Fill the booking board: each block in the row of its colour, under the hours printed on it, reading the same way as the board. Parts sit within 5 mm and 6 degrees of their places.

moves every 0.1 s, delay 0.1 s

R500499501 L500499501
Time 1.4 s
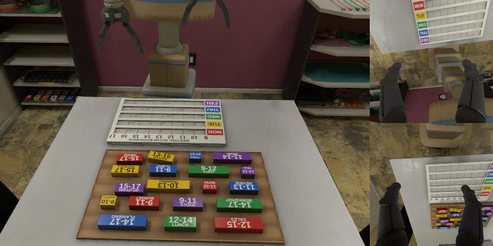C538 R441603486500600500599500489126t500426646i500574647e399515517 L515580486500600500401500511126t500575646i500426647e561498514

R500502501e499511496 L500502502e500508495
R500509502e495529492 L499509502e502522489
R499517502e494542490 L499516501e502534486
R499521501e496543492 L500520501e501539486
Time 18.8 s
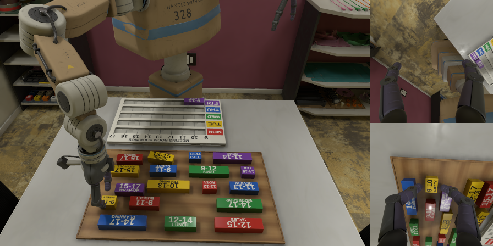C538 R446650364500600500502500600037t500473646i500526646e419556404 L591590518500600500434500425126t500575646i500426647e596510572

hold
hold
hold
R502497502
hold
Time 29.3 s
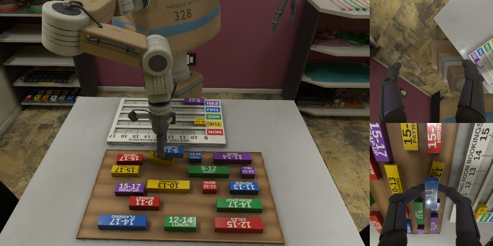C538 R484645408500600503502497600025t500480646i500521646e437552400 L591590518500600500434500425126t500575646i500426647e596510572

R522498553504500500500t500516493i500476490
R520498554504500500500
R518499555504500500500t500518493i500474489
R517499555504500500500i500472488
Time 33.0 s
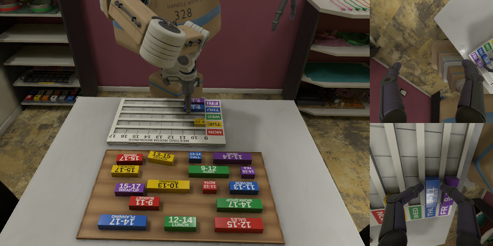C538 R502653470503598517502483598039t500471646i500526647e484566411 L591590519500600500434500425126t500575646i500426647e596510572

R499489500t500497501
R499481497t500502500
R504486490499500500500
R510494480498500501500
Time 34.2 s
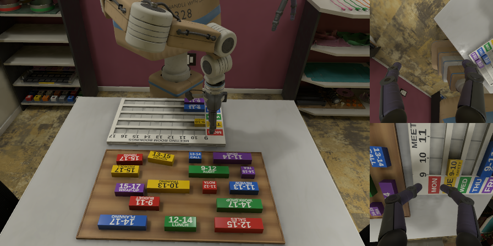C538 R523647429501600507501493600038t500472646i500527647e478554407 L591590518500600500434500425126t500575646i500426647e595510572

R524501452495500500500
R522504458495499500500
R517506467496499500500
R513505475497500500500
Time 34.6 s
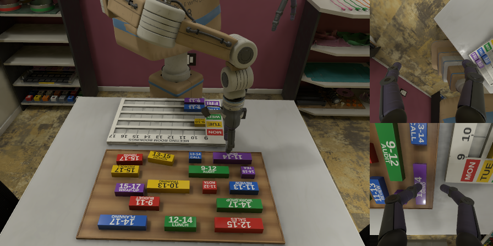C538 R534649410500600502501498600038t500472646i500527647e486553411 L591590518500600500434500425126t500575646i500426647e595510572

R507503487
hold
hold
hold
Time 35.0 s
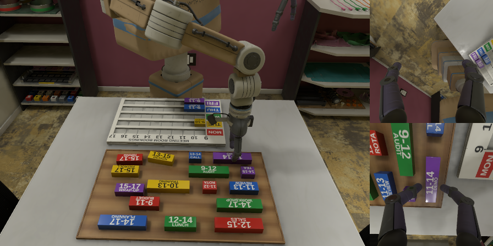C538 R536650406500600500501500600038t500472646i500527647e488554413 L591590519500600500434500425126t500575646i500426647e595510572

hold
hold
R498499502
hold
hold
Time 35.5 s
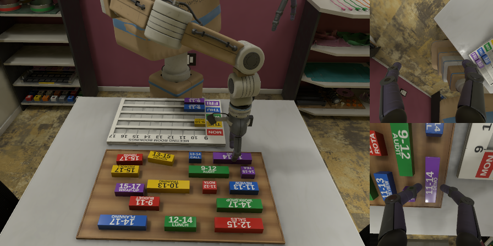C538 R536650407500600500501500600038t500472646i500527647e488554412 L591590519500600500434500425126t500575646i500426647e596510572

R499499501
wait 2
R499509501t500510500i500495500
R499517501499500500500
R500512500t500505500i500495500
Rt500499500i500499500
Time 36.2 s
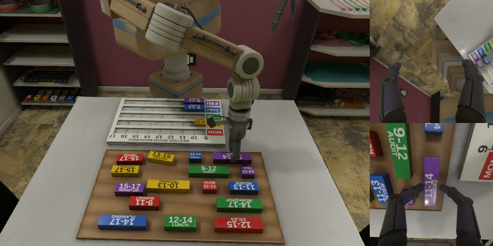C538 R536655407500600500501500600028t500480646i500524647e489558413 L591590518500600500434500425126t500575646i500426647e596510572

Rt500506498i500490497
R498497501t500514495i500481493
R498487501t500519493i500474490
R498477502i500475490
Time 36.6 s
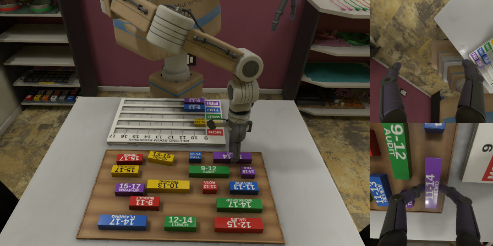C538 R536654407500600499501501600025t500481646i500522646e488557413 L591590518500600500434500425126t500575646i500426647e595510572

R493477510501500500500
R485481519502500500500
R477487528503501500500
R471491536504501500500
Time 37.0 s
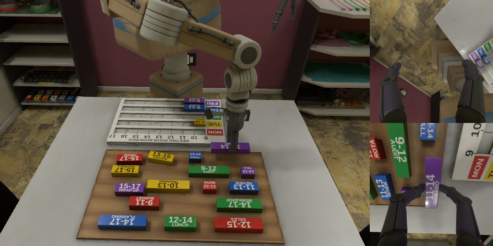C538 R531646412500600501501499600024t500481646i500522646e481552409 L591590519500600500434500425126t500575646i500426647e596510572

R468495541505500500500e479497490
R465498545505500501500
R463499547505500501500
R463500547506500500500
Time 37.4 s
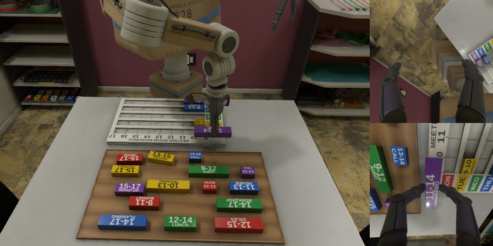C538 R515644433500600507502493600024t500481646i500522646e472552404 L591590519500600500434500425126t500575646i500426647e595510572

R466502543505501500500
R469504540505501501500
R476502532504500501500
R482499524503500500500e500501500
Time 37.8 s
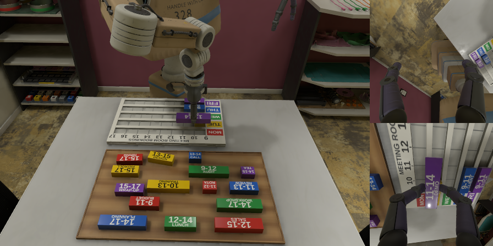C538 R503646448500599513503487599024t500481646i500522646e469556403 L591590518500600500434500425126t500575646i500426647e595510572

R490498513
R496499504
R498499501501500501500
R499499501
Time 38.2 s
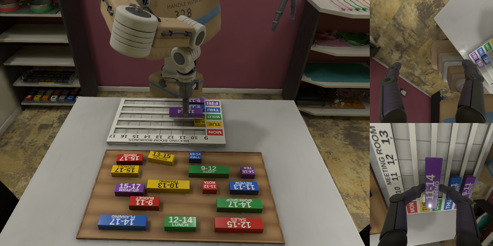C538 R499645452501599515503485599024t500481646i500522646e469555403 L591590518500600500434500425126t500575646i500426647e596510572

hold
hold
B492503501
B478507502
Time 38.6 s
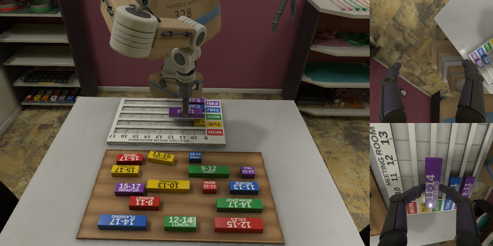C538 R498646454500599516503484599024t500481646i500522646e469555404 L590590520500600501434500425126t500575646i500426647e595510574

B464511502
B454515502
B450516503
B451515503
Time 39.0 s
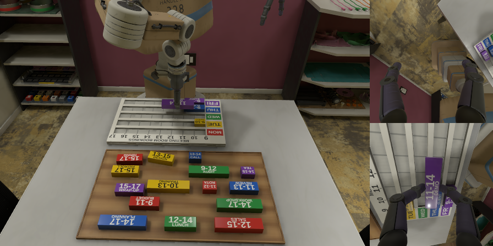C538 R489645470500599515502485599024t500481646i500522646e460555421 L580589538500600500434500425126t500575646i500426647e585510591

B457513502
B470510502
B484505501
hold
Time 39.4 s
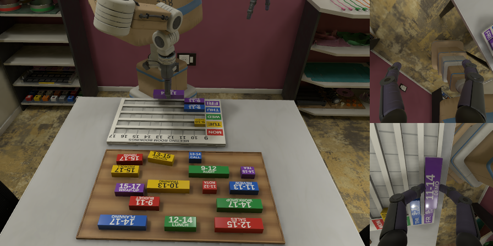C538 R482645483500599515501485599024t500481646i500522646e453555433 L573590550500600500435500424126t500575646i500426647e577510603

hold
hold
hold
hold
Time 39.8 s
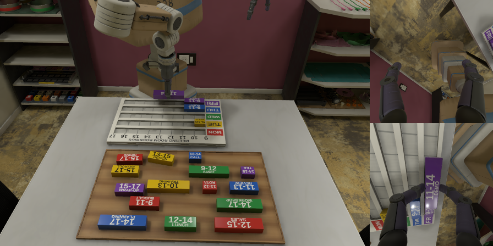C538 R482646482500599515501485599024t500481646i500522646e453555433 L573590549500600500435500424126t500575646i500426647e577510603

hold
hold
R500505499
R500512498
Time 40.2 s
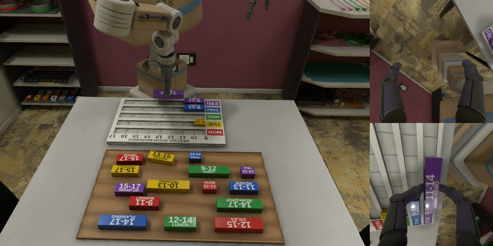C538 R482647482500599515501485599024t500481646i500522646e453556433 L573590549500600500435500424126t500575646i500426647e577510603

R500514498
R500513499
R500509499
R500503499499500500500
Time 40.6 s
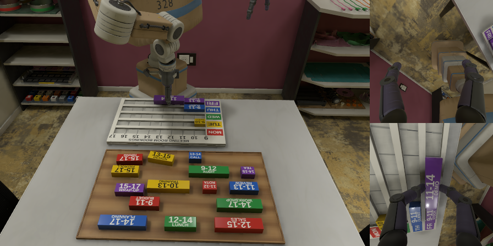C538 R483652481500599516501484599024t500481646i500522646e453561433 L573590549500600500435500424126t500575646i500426647e577510603

R501502501496500500500
R502503502492500500500
R501502502
hold
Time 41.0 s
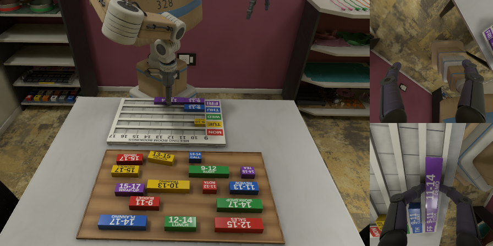C538 R483654481499600509501492600024t500482646i500522646e458561435 L573590550500600500435500424126t500575646i500426647e577510603

R501499500499500499500
hold
hold
R500499501
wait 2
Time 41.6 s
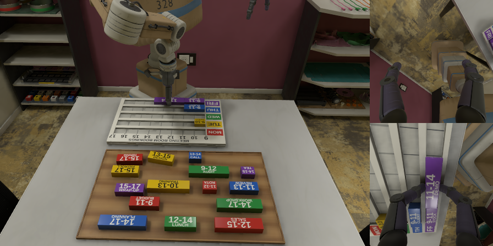C538 R483654481500600508501492600024t500482646i500522646e459561435 L573590549500600500435500424126t500575646i500426647e577510603

hold
R499499501
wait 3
Rt500516494
R500499500t500508497i500488496
R501498500t500499500i500500501
Rt500497500i500502500
Rt500496500i500504500
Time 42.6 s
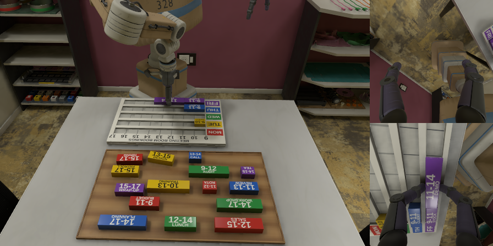C538 R483654481500600508501492600027t500480646i500524647e459561435 L573590550500600500435500424126t500575646i500426647e577510603

Rt500493500i500505499
R499499500500500501500
Ri500502500
R499499501i500499500
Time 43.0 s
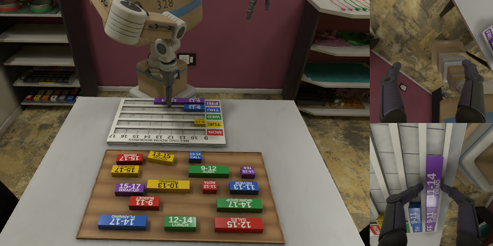C538 R483654481499600508501492600039t500473646i500528646e459561435 L573590550500600500435500424126t500575646i500426647e577510603

R499492501
R499482499
R499480499
R499486500
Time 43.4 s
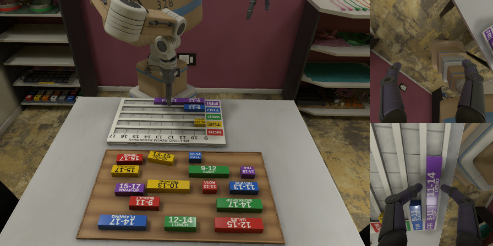C538 R483649481500600508501492600038t500473646i500527646e458557435 L573590550500600500435500424126t500575646i500426647e577510603

R499493501
hold
hold
B501500501
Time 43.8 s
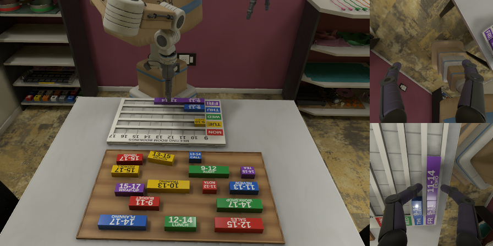C538 R483647481499600508501492600038t500473646i500527646e458556435 L573590550500600500435500424126t500575646i500426647e577510603

B506498504
R500498500 B514494511
B523491518
B531489523
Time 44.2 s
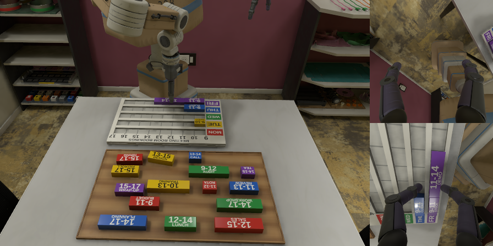C538 R488646476499600507498492600038t500473646i500527646e465556429 L576590548500600500437500422126t500575646i500426647e578510601

B537487527
B540486530
B540486530
B537487528
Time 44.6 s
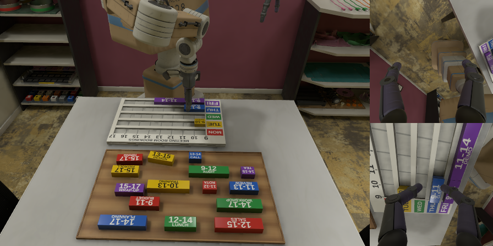C538 R507647461498600508489492599038t500473646i500527646e485556414 L587590540500600500445500416126t500575646i500426647e584510595

R498499502 B530489523
B524491518
B515495511
hold
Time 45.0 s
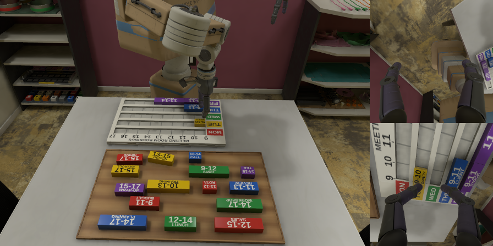C538 R516647455498600508484492598038t500473646i500527646e499556405 L592590538500600500449500414126t500575646i500426647e587510592

hold
hold
hold
hold
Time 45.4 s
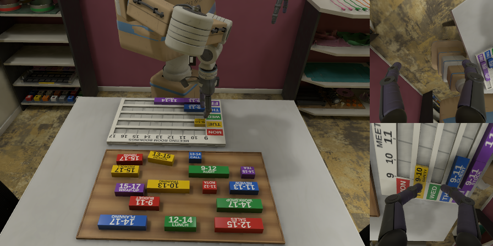C538 R516647455498600507484492598038t500473646i500527646e499556405 L592590539500600500449500414126t500575646i500426647e587510592

R503499490
R505499478499501500500
R508499467499503500500
R511499458499503499500
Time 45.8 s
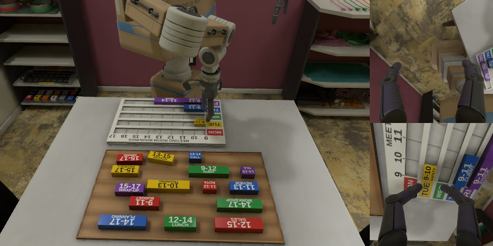C538 R518647447498600507486493599038t500473646i500527646e494555402 L592590538500600500449500414126t500575646i500426647e587510592

R514499451498503499500
R515498448498503499500
R515498447498503500500
R515499446498504500500
